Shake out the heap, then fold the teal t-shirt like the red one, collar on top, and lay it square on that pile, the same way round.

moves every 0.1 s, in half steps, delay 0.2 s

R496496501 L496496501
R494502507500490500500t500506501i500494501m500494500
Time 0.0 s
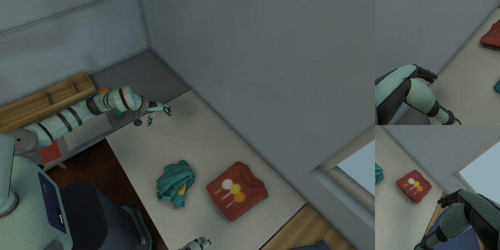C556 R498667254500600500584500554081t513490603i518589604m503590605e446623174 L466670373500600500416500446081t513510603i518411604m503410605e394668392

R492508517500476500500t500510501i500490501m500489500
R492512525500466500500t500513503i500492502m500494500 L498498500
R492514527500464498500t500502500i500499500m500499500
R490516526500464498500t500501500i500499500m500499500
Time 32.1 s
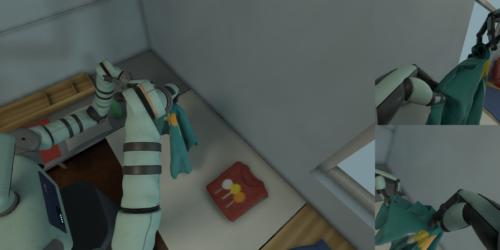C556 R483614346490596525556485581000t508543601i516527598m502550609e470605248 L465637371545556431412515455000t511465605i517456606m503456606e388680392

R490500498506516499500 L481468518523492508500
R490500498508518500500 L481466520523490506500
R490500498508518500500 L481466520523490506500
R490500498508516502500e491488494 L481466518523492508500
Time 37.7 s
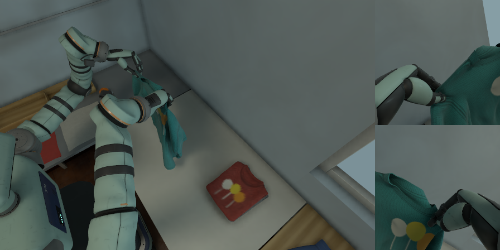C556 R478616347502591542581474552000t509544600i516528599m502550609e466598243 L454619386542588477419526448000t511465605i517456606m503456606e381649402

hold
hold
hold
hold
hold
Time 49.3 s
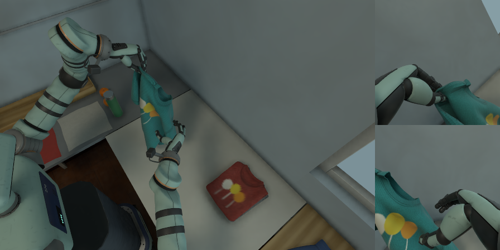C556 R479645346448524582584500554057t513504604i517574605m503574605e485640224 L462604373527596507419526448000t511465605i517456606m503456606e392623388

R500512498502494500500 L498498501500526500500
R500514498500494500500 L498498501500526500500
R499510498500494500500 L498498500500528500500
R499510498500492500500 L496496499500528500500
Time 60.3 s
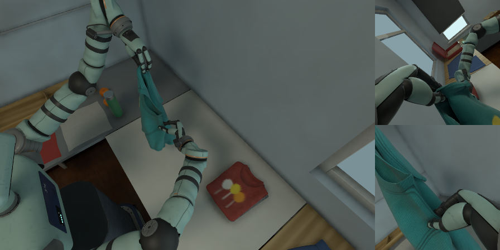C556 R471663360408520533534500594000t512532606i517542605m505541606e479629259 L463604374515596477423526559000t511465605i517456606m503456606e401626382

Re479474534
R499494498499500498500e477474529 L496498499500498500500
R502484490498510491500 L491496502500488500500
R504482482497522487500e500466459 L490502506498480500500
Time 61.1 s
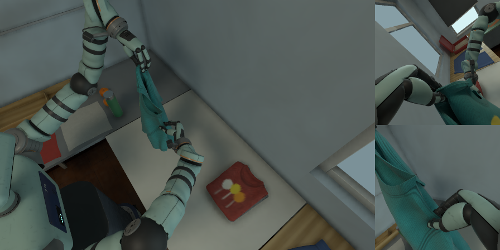C556 R473658357418531549551498586000t512532606i517542605m505541606e475614253 L461605376519596479414526543000t511465605i517456606m503456606e399631386

R505472481495526485500 L489502512498474501500
R503472480495526485500 L487502509498476501500
R505472481495526485500 L488502507498476501500e494516509
R505470481494524484500 L489504510496474501500
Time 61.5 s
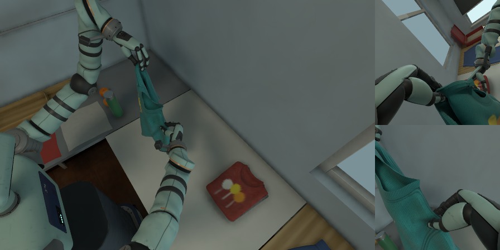C556 R475653353434542563567494574000t512532606i517542605m505541606e474609242 L460606379522596481407526526000t511465605i517456606m503456606e396634390

R505466479490520481500e512520458 L487504511494474501500
R506460477485516478500e494492472 L487506513494474501500
R505456479483514477500e478464482 L482506516494472499500
R503452480485514478500e469452491 L480506516494472499500
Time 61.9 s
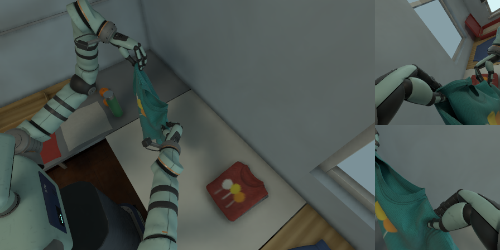C556 R478648349450553568576489564000t512531606i517542605m505541606e476612234 L458607381525595482404526508000t511465605i517456606m503456606e394637392

R503452480485514478500e468456494 L480506516494474501500
R505454481483514477500 L484508515494474501500
R507456481483514477500 L487508513494472501500
R506454483483514477500 L487508513494472501500
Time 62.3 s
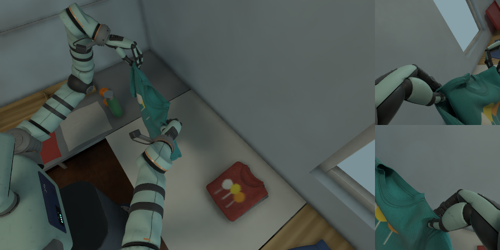C556 R480637344469570565581483557000t512531606i517542605m505541606e468601229 L454610385529594483405527484000t511465605i517456606m503456606e387640397

R506450485482512479500 L487510511494476499500
R503448486480510481500 L485510511495478497500
R503448488478508480500 L487512511496480499500
R502450490476508480500 L489512512496480499500e490514506
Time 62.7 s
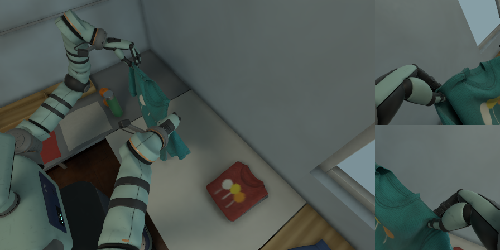C556 R482627341487582556582478552000t512531606i517542605m505541606e462594230 L452613389534593485410526464000t511465605i517456606m503456606e382642401

R502450492476508480500 L489512512495478497500
R500454492480506481500 L490510508495480497500
R498470493489504487500 L493506504496488499500
R499488496495502495500
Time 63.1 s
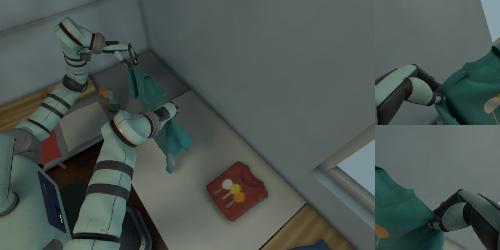C556 R483617339502591541581475552000t512531606i517542605m505541606e456588234 L450616392538592487418526450000t511465605i517456606m503456606e378644403

hold
hold
hold
hold
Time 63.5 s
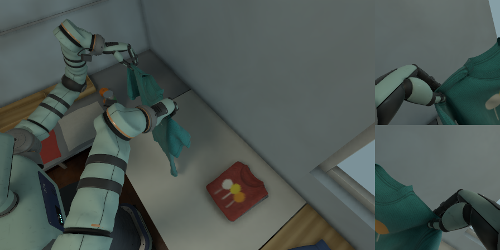C556 R484616339504592539581474552000t512531606i517542605m505541606e455588234 L450616392538592487419526448000t511465605i517456606m503456606e378644403

hold
L497496495
L497496495
hold
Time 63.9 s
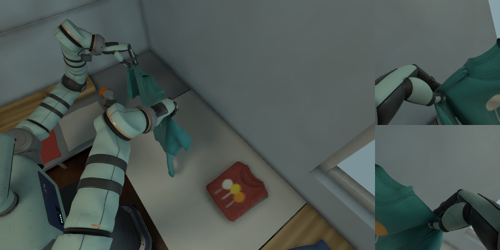C556 R483616339505592539581474552000t512531606i517542605m505541606e455588234 L450616392538592487419526448000t511465605i517456606m503456606e378644403

hold
hold
hold
hold
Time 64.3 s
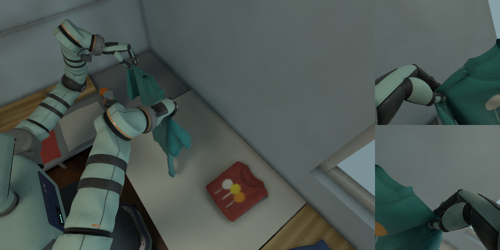C556 R484616339505592539581474552000t512531606i517542605m505541606e455588234 L450616392538592487419526448000t511465605i517456606m503456606e377644403

hold
hold
hold
hold
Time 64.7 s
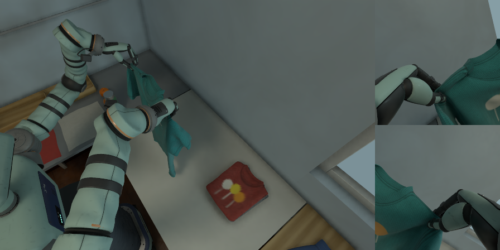C556 R484616339505592539581474552000t512531606i517542605m505541606e455588234 L450616392538592487419526448000t511465605i517456606m503456606e377644403

hold
hold
hold
hold
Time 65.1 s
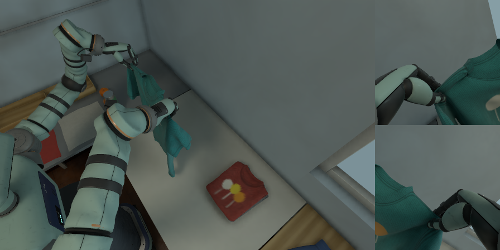C556 R484616339505592539581474552000t512531606i517542605m505541606e455588234 L450616392538592487419526448000t511465605i517456606m503456606e377644403

hold
hold
hold
hold
hold
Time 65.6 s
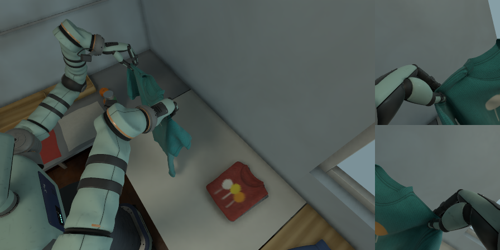C556 R484616339505592539581474552000t512531606i517542605m505541606e455588234 L450616392538592487419526448000t511465605i517456606m503456606e377644403

hold
R500478492499494494500 L496476501509506498500
R503460488499488485500 L490458506515512495500
R503460486501484486500 L490460506512516493500
R513462491505484487500 L500462510509516490500
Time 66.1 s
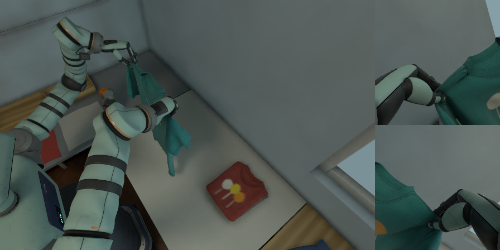C556 R484612338508592539577470556000t512531606i517542605m505541606e456588233 L449612393539592490417530453000t511465605i517456606m503456606e378642402

R551422520518490478500e510510517 L541422535512510474500
R581388546528496470500e509508549 L578388552518502461500
R561422535520500478500 L561424535515498473500
R513486505505502495500 L513486505506498493500
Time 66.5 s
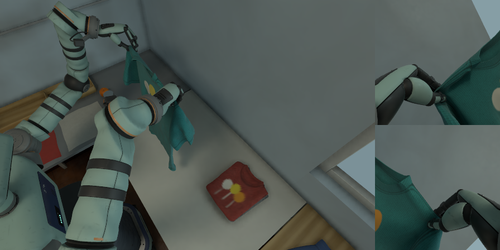C556 R494596343518585550566452557000t512531606i517542605m505541606e458590236 L458596400553584495420548464000t511465605i517456606m503456606e389638396

R442576466482500522500 L443574464488498526500
R398638438463500543500 L398638435475500552500
R423602453472500532500e500500475 L423604453482500541500
R480522487491500510500 L480522491495500513500
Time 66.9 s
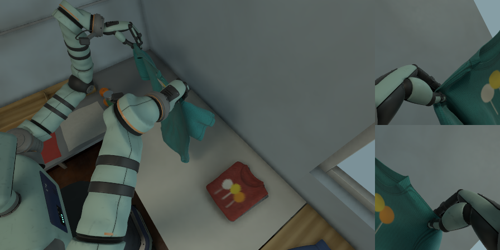C556 R486610337507591540572468561000t512532606i517542605m505541606e458590232 L450610394540591489414533461000t511465605i517456606m503456606e382644401

R552420531517500479500 L552416533510502474500
R600356557537500455500 L597352558523502448500e597456439
R575394539529500466500 L573394540520498461500e562462455
R516472504509500490500 L515474506507496489500
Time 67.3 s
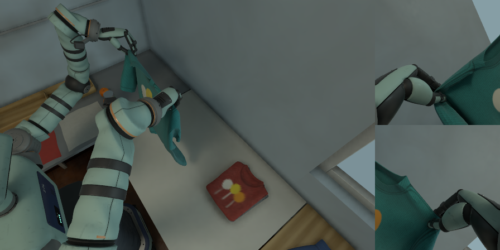C556 R491602341513588545569459559000t512532606i517542605m505541606e458590233 L454601398547588491417541463000t511465605i517456606m503456606e384642399

R440570465482500522500e497496470 L441572463488498524500
R396638438463500543500e496496456 L396638436478500550500e414550560
R423602453472500532500 L422604455484500541500e423526545
R480520487491500510500 L480524491495500513500e486502507
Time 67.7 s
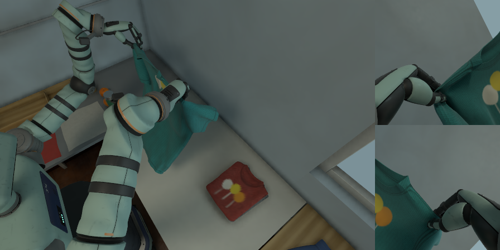C556 R486610337507591540572468562000t512532606i517542605m505541606e458590232 L450610394540591490414533461000t511465605i517456606m503456606e382644401

R557422530517500479500 L554416531510502474500
R600356557537500455500 L600350557523502448500
R573394538529500466500 L573396540520498461500
R513472505509500490500 L513476505507496489500
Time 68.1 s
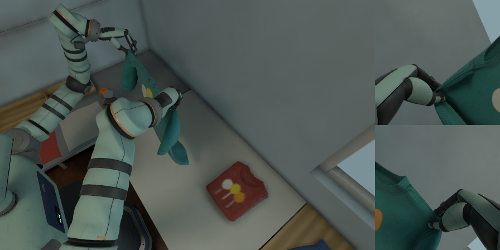C556 R494598343517586548567454558000t512532606i517542605m505541606e459590236 L457597400552585494419546464000t511465605i517456606m503456606e391639395

R440570465483500521500e494496472 L439572465488498524500e463538532
R396636438465500543500e494496455 L396638438476500550500e413552561
R422602455471500534500 L422604457482500541500e428528544
R477532484489500512500 L476534488494500517500
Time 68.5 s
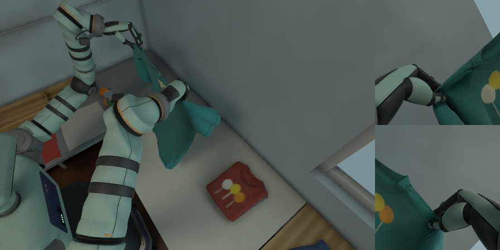C556 R486610337507591541572467561000t512532606i517542605m505541606e458590231 L450610394540591490414533460000t511465605i517456606m503456606e384645400

R524494510506500493500 L524490512504502493500
R546478521515500481500 L546476523509502478500
R532482514512500484500 L531482516508500483500
R508490502 L505490503
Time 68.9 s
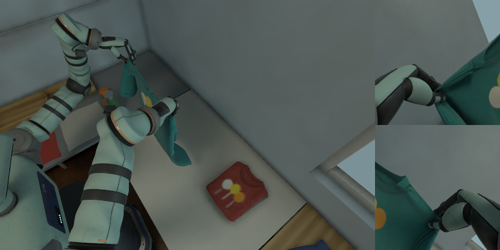C556 R488612338509591541571465561000t512532606i517542605m505541606e459590232 L451612396542590490415535461000t511465605i517456606m503456606e386648399

hold
L491494496500500498500
hold
hold
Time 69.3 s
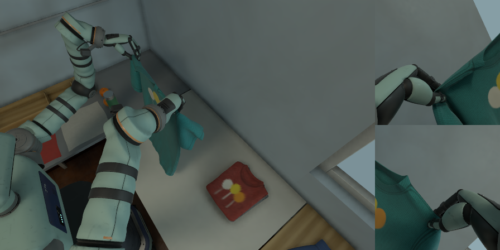C556 R489611339511589543570462560000t512532606i517542605m505541606e459591232 L452611397544590492416538461000t511465605i517456606m503456606e387648399

R504500499 L504500501
R504500499 L502500500
L499498498
R497496497500500500500
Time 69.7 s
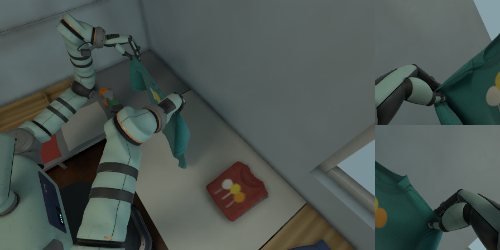C556 R490612339511589543570462560000t512532606i517542605m505541606e459591232 L453612397544589492416538461000t511465605i517456606m503456606e387649399

hold
hold
hold
hold
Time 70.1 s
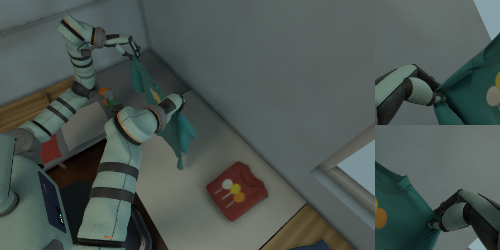C556 R490611339511589543570462560000t512532606i517542605m505541606e459591232 L453612397544589492416538461000t511465605i517456606m503456606e387649399

L499496498
hold
hold
hold
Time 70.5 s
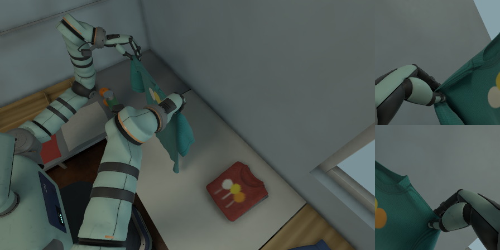C556 R490612339511590543570462560000t512532606i517542605m505541606e459591232 L453612397544589492416538461000t511465605i517456606m503456606e387649399

hold
hold
hold
hold
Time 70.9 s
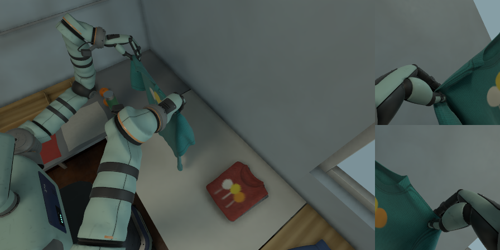C556 R490612339511590543570462560000t512532606i517542605m505541606e459591232 L453612397544589492416538461000t511465605i517456606m503456606e387649399

hold
hold
hold
hold
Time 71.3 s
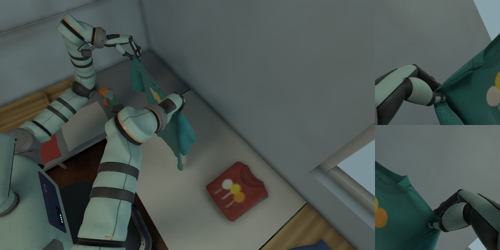C556 R490612339511590543570462560000t512532606i517542605m505541606e459591232 L453612397544589492416538461000t511465605i517456606m503456606e387649399

hold
hold
hold
hold
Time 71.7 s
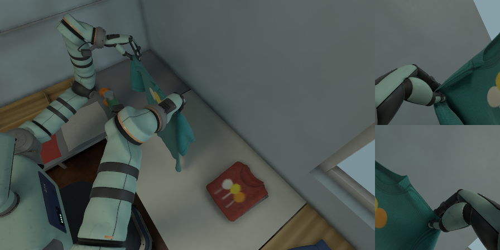C556 R490612339511590543570462560000t512532606i517542605m505541606e459591232 L453612397544589492416538461000t511465605i517456606m503456606e387649399

hold
hold
hold
hold
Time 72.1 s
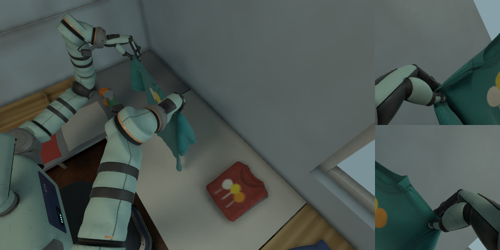C556 R490612339511590543570462560000t512532606i517542605m505541606e459591232 L453612397544589492416538461000t511465605i517456606m503456606e387649399

hold
hold
hold
hold
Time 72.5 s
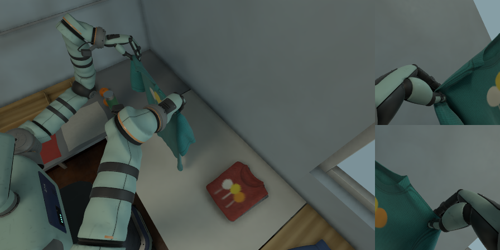C556 R490612339511590543570462560000t512532606i517542605m505541606e459591232 L453612397544589492416538461000t511465605i517456606m503456606e387649399

hold
hold
hold
hold
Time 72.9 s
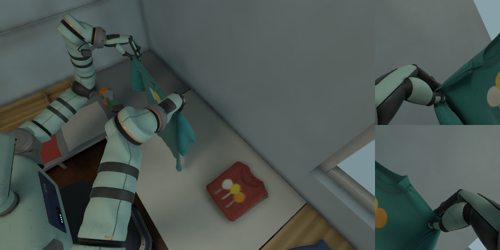C556 R490612339511590543570462560000t512532606i517542605m505541606e459591232 L453612397544589492416538461000t511465605i517456606m503456606e387649399

hold
hold
hold
hold
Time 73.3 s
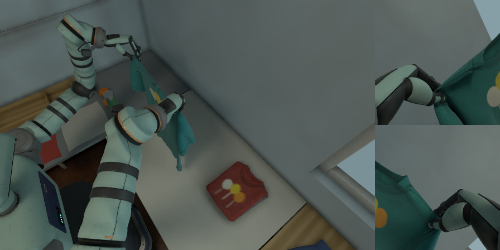C556 R490612339511590543570462560000t512532606i517542605m505541606e459591232 L453612397544589492416538461000t511465605i517456606m503456606e387649399

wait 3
B505503500
B516509500
B528516500
B535520500
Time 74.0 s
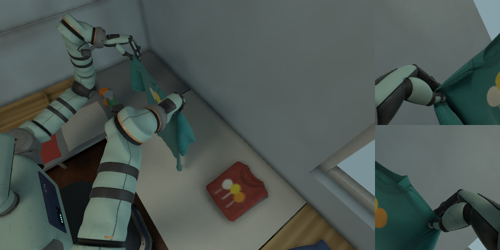C556 R490611339511589543570462560000t512532606i517542605m505541606e460591233 L453611397544589492416538461000t511465605i517456606m503456606e387649399

B535520500
B526515500
B512507500
hold
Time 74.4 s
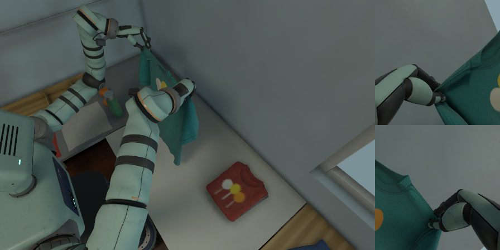C556 R500613358510590542571463560000t512532606i517542605m505541606e468591250 L463613415543590491416537461000t511465605i517456606m503456606e396649416

hold
hold
hold
hold
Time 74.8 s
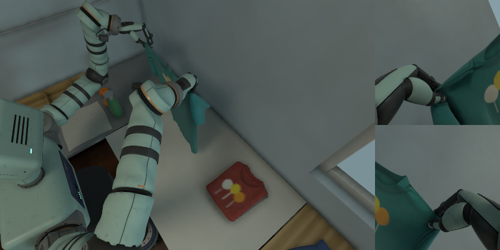C556 R498610355512589544570461560000t512532606i517542605m505541606e468591250 L461610412545589493416539462000t511465605i517456606m503456606e396649416

hold
hold
hold
hold
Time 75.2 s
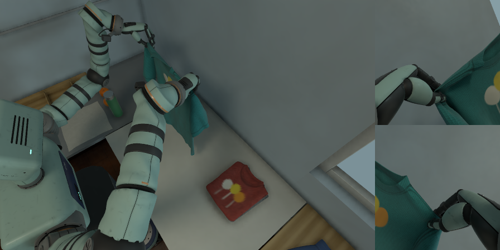C556 R500612358511590543571463560000t512532606i517542605m505541606e469591250 L463612416544589491416537461000t511465605i517456606m503456606e396649417

hold
hold
hold
hold
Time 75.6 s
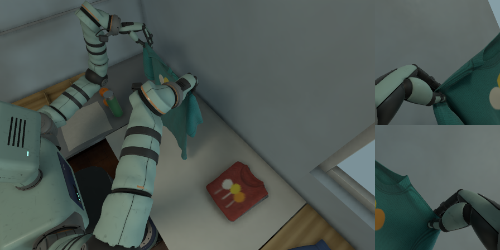C556 R499611357511589543570462560000t512532606i517542605m505541606e469591250 L462611414544589492416538461000t511465605i517456606m503456606e396649416

R521502505505498495500 L521500505503500495500
R546508513509498490500 L546506513505502489500
R560514516509498490500 L560514516505502487500
R561514519511498490500 L561514519506502485500
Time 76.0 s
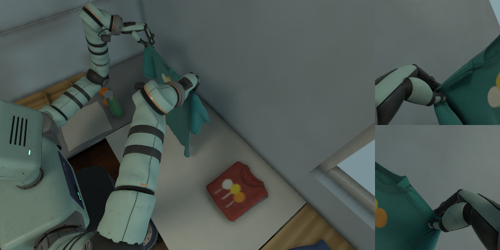C556 R503612359513588545569459560000t512532606i517542605m505541606e471593252 L466612416546588493417541462000t511465605i517456606m503456606e400652414

R559512518511498488500 L557512520506502485500
R555510517511498488500 L555510519508502485500
R554510517511498488500e521524526 L553510519508502485500
R556510515511498488500 L555510517506502485500
